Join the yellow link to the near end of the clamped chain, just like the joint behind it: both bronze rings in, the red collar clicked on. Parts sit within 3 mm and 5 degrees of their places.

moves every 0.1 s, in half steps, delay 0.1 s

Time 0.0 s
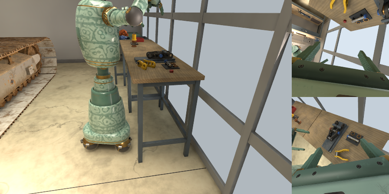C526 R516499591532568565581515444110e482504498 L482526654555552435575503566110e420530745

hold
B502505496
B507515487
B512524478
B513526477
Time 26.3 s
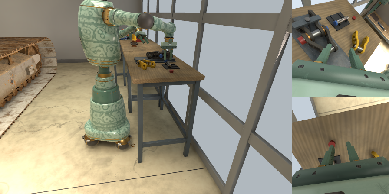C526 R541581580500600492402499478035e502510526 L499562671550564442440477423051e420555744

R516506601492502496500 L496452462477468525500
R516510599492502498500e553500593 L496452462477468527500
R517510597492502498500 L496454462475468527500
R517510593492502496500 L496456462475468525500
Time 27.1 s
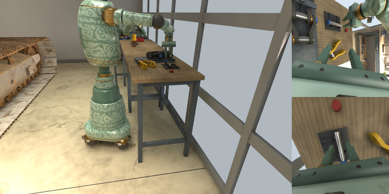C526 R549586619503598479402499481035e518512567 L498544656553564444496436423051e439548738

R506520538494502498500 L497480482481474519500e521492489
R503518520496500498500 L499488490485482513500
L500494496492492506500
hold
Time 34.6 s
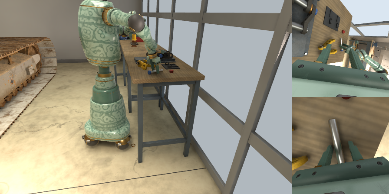C526 R518605574520597515558500419074e485512511 L498541653554564445513429431051e442547736

R500458506500502498530
R515446521500508498500
R533446544500516498500
R550460567500520496500
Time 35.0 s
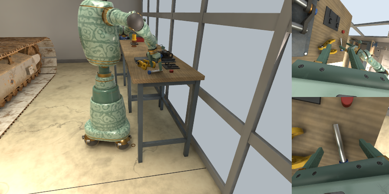C526 R521595579522597513553500415104e486510511 L498541653554564445513429431051e442547736

R561474585502522496500
R567482592502522496500e585496581
R567486592502520494500e579496592
R567488592502520494500
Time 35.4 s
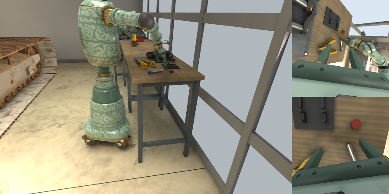C526 R535591597527596510539499408104e503510528 L498541653554564445513429431051e442547736

R565492593504520494500
R563498587504520494500
R556506577504520494500
R541518556502518496500
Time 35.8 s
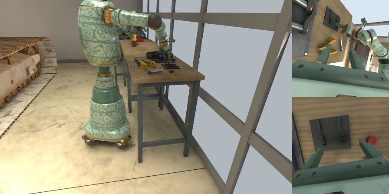C526 R548591614531595508526499404104e512511543 L498541654554564445513429430051e442547736

R524526533502514496500
R511520513
hold
hold
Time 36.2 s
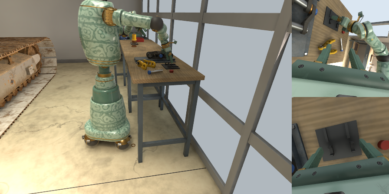C526 R552595620534594506518500402104e515515553 L498541653554564445513429431051e442547736

hold
R500520498
R502540500502502500500
R502546500
R500536500
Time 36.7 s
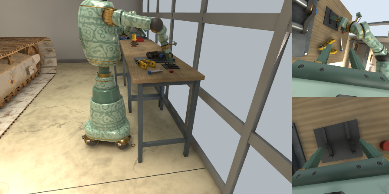C526 R553600620534594506518500402104e515519554 L498541654554564445513429431051e442547736

R498522500
hold
hold
hold
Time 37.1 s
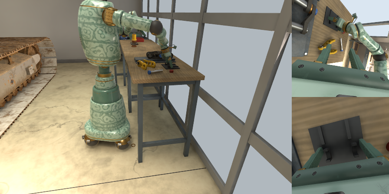C526 R552604620534594506518500402104e515521555 L498541654554564445513429431051e442547736

R500498500500500500460
R500498500500500500460
R500498500500500500460
R500498498500500500490
R500492498500500498490e502488502
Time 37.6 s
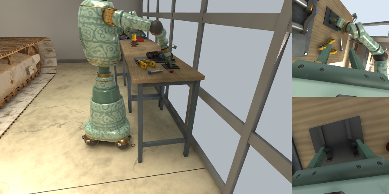C526 R553604620534594507518501402087e515521555 L498541654554564445513429431051e442547736

R498480500500500498490e502484498
R498470502500500500500e502482496
R498468500
R500472500
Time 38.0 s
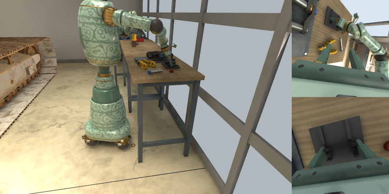C526 R553600620534594506518500402087e515517554 L498541654554564445513429431051e442547736

hold
R498494500
hold
hold
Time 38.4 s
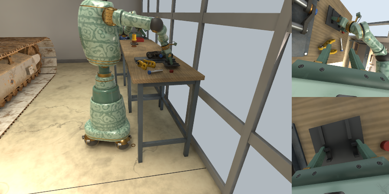C526 R552598620534594506518500402087e515516554 L498541654554564445513429431051e442547736

R494478502506500500500 L498498500500500500483
R488458505514500501500 L500500498
R472442510526500501500 L500500498500502502500
R455436517534500502500 L500502496
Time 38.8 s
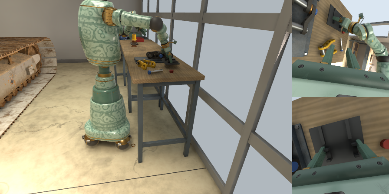C526 R550591622533593516517510402087e513514548 L498541653553564445513429431034e442547736

R435430524540498506500 L502502496500502502500
R421424526546498507500 L504504496500502502500
R413420529549498509500 L506504498500502502500
R413422529549498511500e461498438 L504504496500504502500
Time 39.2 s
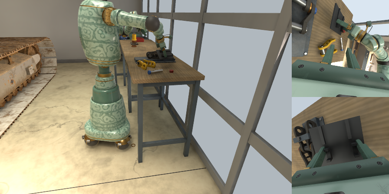C526 R537577626530586541517538409087e508514536 L499542653552565444513429430034e442547735

R421434526547498511500e463498450 L504504496
R433446524543498510500 L504502498498502502500
R453462517535496508500 L502502500
R472474510524496507500 L500500500500502502500
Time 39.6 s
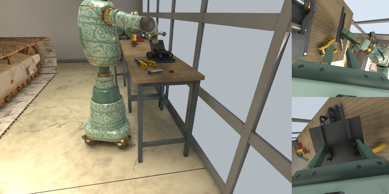C526 R521564632523569568514567427087e499515524 L500543652549565442513429431034e443547735

R486488505514498505500 L500500500
hold
R498498502
hold
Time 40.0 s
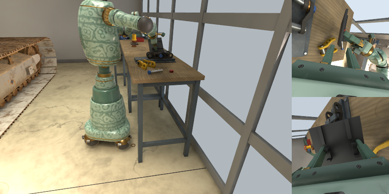C526 R519562633521565573513572432087e498515522 L500543652549566442513429430034e443547735

hold
hold
L507510490500498500500
L515522481
L519528477502498500500
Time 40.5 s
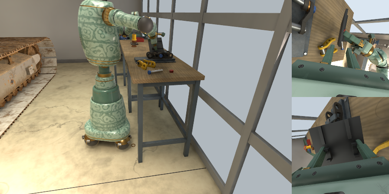C526 R519562633521565573513572432087e498515522 L501545651549566443513429430034e444549732

L519526477
L517524477
L517522481
L515522481500500500500
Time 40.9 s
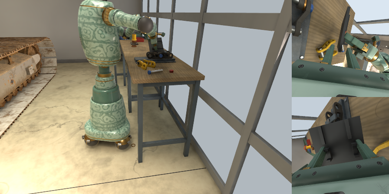C526 R519562633521565573513572432087e498515522 L506550646549566443514430430034e445552727

L513518483
L507510490
hold
hold
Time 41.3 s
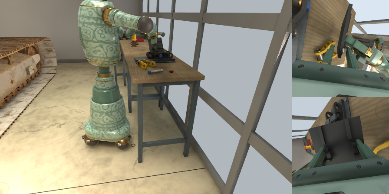C526 R520562633521565573513572432087e498515522 L508554643549566443514430430034e446553725

hold
hold
L500500500500500500466
hold
hold
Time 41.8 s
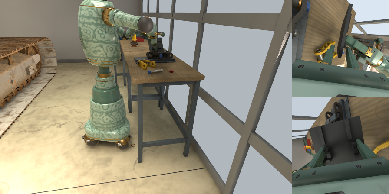C526 R519562633521565573513572432087e498515522 L508554643549566443514430430007e446553725

L498498500
hold
hold
R500498500500500500513
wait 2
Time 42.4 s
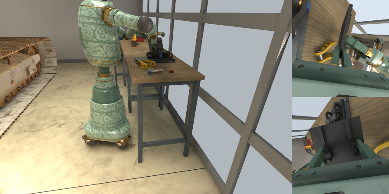C526 R520562633521565573513572432100e498515522 L508554643549566444514430430008e446553725

R498500498
R500494492
R501484484
R503472474
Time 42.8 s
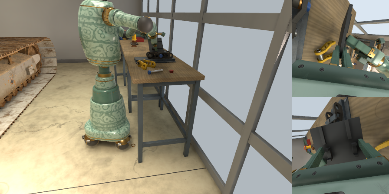C526 R520561631521565573513572432100e497514521 L508554643549567444514430430008e446553725

R500466466
R498462462
R492462460
R490466464
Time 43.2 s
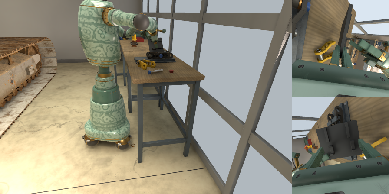C526 R520553623521565573513572432100e490510514 L508554643549567444514430430008e446553725

R488474471
R493482480
R495490490
hold
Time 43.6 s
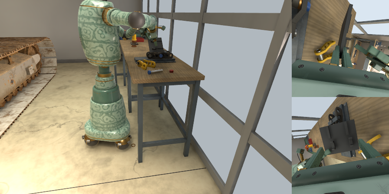C526 R518549619521565573513572432100e485508510 L508554643549567444514430430008e446553725

hold
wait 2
B499500500
B492500500
B479500500
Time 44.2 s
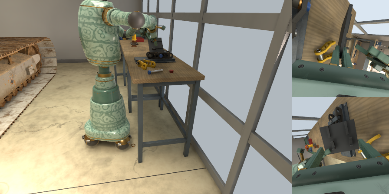C526 R518549619521565573513572432100e484508510 L508554643549567444514430430008e445553725

B463500500
B451500500
B444500500
B442500500
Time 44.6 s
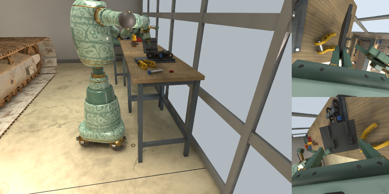C526 R499549611521565573513572432100e466508503 L489554636549567444514430430008e427553718

B444500500
B451500500
B462500499
B476500499
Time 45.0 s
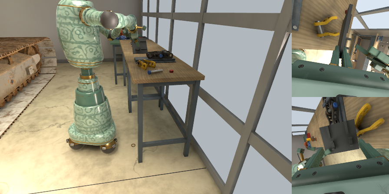C526 R479549603521565573513572432100e447508495 L469553628549566444514430430008e408553710

hold
R506502504 B498497495
B498492487
B495486478
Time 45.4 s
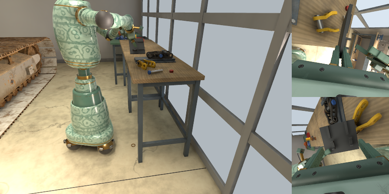C526 R478549600522566572511572431100e443508492 L469554625548566442513430430008e408553707

B493480469
B491476461
B489472455
B487468449
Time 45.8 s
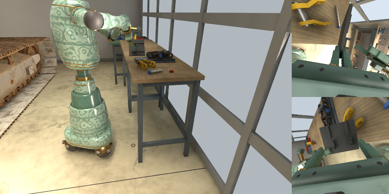C526 R476549577530565569504572431100e429508474 L469554603541567438505430429008e418553691

B486464443
B484461437
B483459433
B482458430
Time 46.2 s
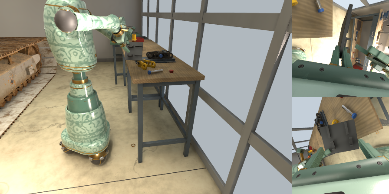C526 R467549540542565563491572431100e402508447 L465554566529567431492430429008e431553663

B481457428
B481456428
B482455429
B482456429
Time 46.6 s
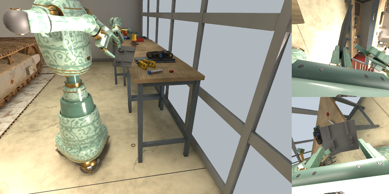C526 R449549500554565553477572434100e366508423 L452554526514567427477430432008e439553628

B482458431
B483460435
B485463439
B486466444
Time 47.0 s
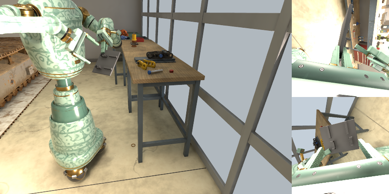C526 R424549467564565541465572440100e328508408 L433554492500567425464430438008e440553595

B488469450
B490473457
B492478464
B493483472
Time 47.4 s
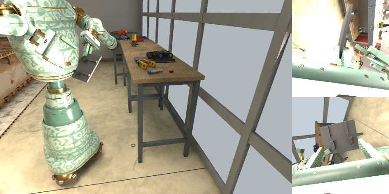C526 R405549448569565532457572445100e302508402 L417554472490567426456430443008e437553572

B495488481
B498493490
hold
hold
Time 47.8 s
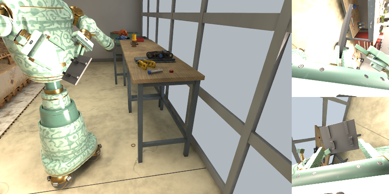C526 R399549443570565530455572447100e294508401 L411554466487567427454430445008e436553566

hold
hold
hold
hold
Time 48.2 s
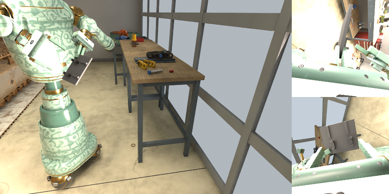C526 R399549443570565530455572447100e294508401 L412554467487567427454430445008e436553566

hold
hold
hold
L500524503503498500500
L501550508504496501500
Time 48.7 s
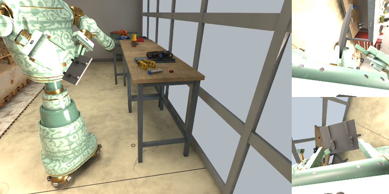C526 R399549443570565530455572447100e294508401 L412554467487567427454430445008e436553566

L504576525507494500500
L505588544513490499500
L506598564516486499500
L509598576516486499500
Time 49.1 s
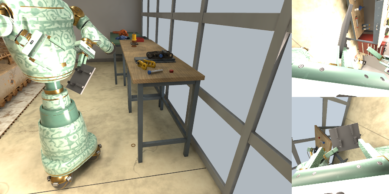C526 R399549443570565530455572447100e294508401 L413569471491571431457434438008e432559573

L510596584517486497500
L510592589517486497500
L510588591516486499500
L511586594516486499500
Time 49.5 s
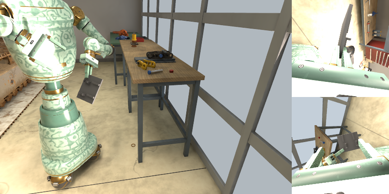C526 R399549443570565530455572447100e294508401 L415592491500580441464444425008e425565595

L511584594514486498500
L509584596514488498500
L511582597514488498500
L513582598514486498500
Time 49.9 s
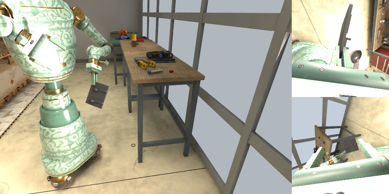C526 R399549443570565530455572447100e294508401 L417610511506586450471453416008e418563612

L511580600514486498500
L511580600512486497500
L511578600514486495500
L513578601514486495500
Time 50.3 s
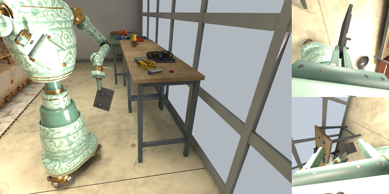C526 R399549443570565530455572447100e294508401 L419627532512590459479462410008e412559625

L513576601512486497500
L515576602512486497500
L515574602514484495500
L515574602514484495500e481492519
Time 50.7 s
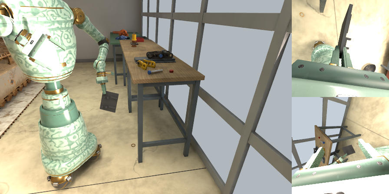C526 R399549443570565530455572447100e294508401 L422642551517593468486470406008e408556631

L515574602514486495500e482496514
L516572603515486493500e480502510
L515572605515484493500e476508505
L518570605515482493500e476514500
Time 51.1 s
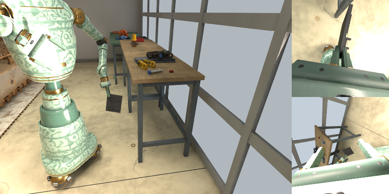C526 R399549443570565530455572447100e294508401 L425660576525595481497482402008e403556635

L521570604513482492500e473520493
L522568602514482491500e473526486
L524564599517482490500
L527556589517480490500
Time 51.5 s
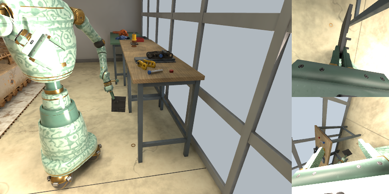C526 R399549444570565530455572447100e294508401 L430675598531595495509491401008e397562631

L532538568514482491500
L534520545510486493500
L526506522
L511500505
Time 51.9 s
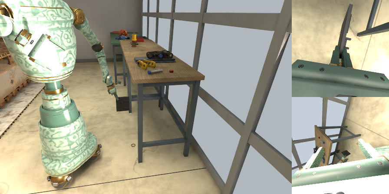C526 R399549444570565530455572447100e294508401 L437683611536593507520500402008e396566626

hold
hold
hold
hold
R500504500 L500502500
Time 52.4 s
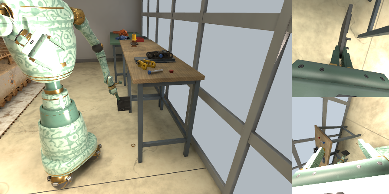C526 R399549444570565530455572447100e294508401 L437683611536593507520500402008e396566626

R500510500e500514500 L500510500e490514500
R500518500e501526498 L500518500e486524502
R500526500e501534498 L497524500e485530504
R500530500e501538498 L499528502e486534502
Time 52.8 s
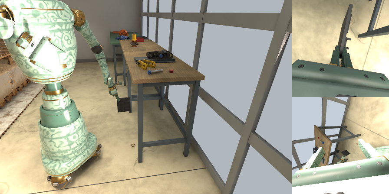C526 R399553444570565530455572447100e294513400 L437687611536593507520500402008e394571626

R500538500e501542498 L499536502e486542499
R500546500e502546497 L497544500e486548495
R500552500e502546497 L497550500e487552488
R498548499502500501500e501544498 L499548502502500501500e488550489
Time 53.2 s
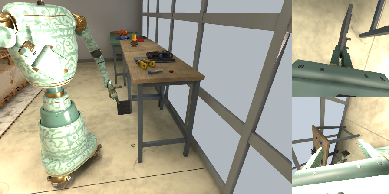C526 R399563444569566530455572447100e295522400 L437697612537593507520500402008e392581625

R498544499e502542497 L497544500e490546493
R501546498e505542496 L499540502e494542498
R504550498502500501500e509542494 L500538500e493542500
R505556496502500504500e512546494 L500542500e494544495
